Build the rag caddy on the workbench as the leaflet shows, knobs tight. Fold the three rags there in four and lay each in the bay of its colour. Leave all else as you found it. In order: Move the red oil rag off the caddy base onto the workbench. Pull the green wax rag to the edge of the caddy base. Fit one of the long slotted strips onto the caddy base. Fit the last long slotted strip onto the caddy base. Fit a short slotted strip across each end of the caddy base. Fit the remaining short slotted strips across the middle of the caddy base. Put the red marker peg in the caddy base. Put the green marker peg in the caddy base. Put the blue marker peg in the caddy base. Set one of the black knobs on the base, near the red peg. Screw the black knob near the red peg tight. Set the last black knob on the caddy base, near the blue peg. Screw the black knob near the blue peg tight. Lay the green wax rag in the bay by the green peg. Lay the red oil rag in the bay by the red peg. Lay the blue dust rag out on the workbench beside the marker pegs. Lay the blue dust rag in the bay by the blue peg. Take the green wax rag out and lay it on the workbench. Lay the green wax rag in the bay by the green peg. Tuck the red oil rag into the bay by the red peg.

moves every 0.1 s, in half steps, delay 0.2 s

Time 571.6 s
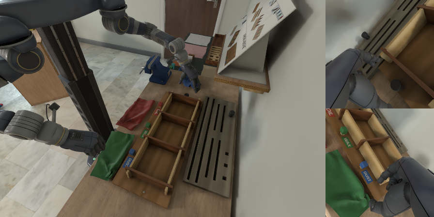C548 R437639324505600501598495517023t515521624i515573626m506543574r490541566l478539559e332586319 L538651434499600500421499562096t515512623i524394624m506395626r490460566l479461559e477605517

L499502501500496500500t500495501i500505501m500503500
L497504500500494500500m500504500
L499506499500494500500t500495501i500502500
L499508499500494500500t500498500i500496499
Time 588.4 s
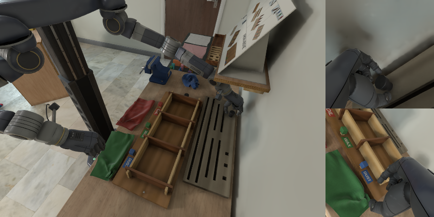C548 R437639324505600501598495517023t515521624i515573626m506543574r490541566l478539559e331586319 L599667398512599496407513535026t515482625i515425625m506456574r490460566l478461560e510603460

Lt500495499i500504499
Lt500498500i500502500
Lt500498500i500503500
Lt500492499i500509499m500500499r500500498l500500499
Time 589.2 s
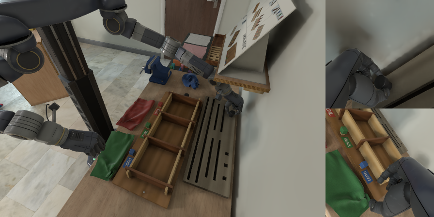C548 R437639324505600501598495517023t515521624i515573626m506543574r490541566l478539559e331586319 L599667398512599496407513535013t515473624i515434625m506456571r490460563l479461557e510603460

Li502514496m500500497r500500497l500500498
Lm500500497r500500497l500500498
hold
Lm500500497r500499497l500499498
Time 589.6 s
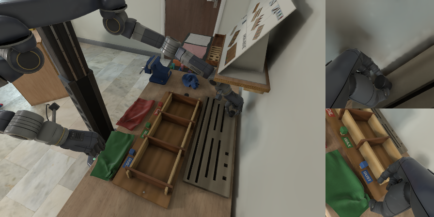C548 R437639324505600501598495517023t515521624i515573626m506543574r490541566l478539559e331586319 L599667398512599496407513535012t515473624i515434625m506456567r490460559l479460554e510603460

hold
Lm500500497l500499498
Lm500499498r499499499
L497496503
hold
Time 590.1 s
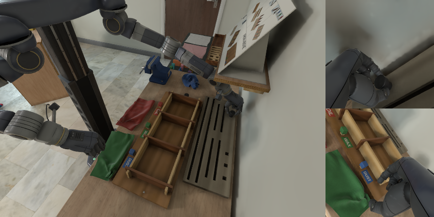C548 R437639324505600501598495517023t515521624i515573626m506543574r490541566l478539559e331586319 L599667398512599496407513535013t515473624i515434625m506456563r490459557l478459552e510603460

Lr500498499
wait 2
L497494500
L497492500
L497492503
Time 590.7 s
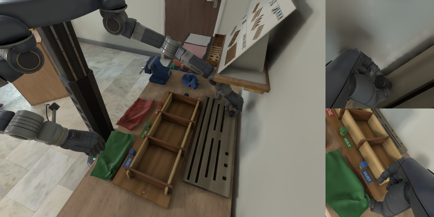C548 R437639324505600501598495517023t515521624i515573626m506543574r490541566l478539559e331586319 L599667398512599496407513535013t515473624i515434625m506455563r490457556l478459551e510603461

L497492503
hold
hold
hold
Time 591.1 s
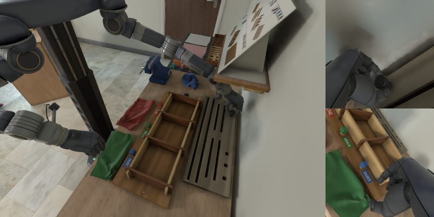C548 R437639324505600501598495517023t515521624i515573626m506543574r490541566l478539559e331586319 L599665398512599496407513535013t515473624i515434625m506455563r490457556l478459551e510603461

L495492503498500493500
L488486505495500488500
L469480510494500486500e489514554
L451478516495500488500e480520565
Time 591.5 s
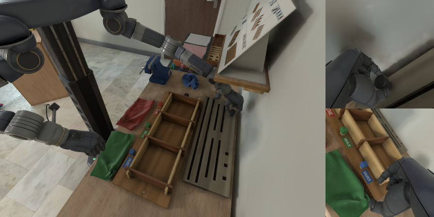C548 R437639324505600501598495517023t515521624i515573626m506543574r490541566l478539559e331586319 L598664398515599495408516535013t515473624i515434625m506455563r490457556l478459551e510603463

L442476518497500489500e475524561
L439476515e473522551
L437476511499502499500e478516542
L440476508
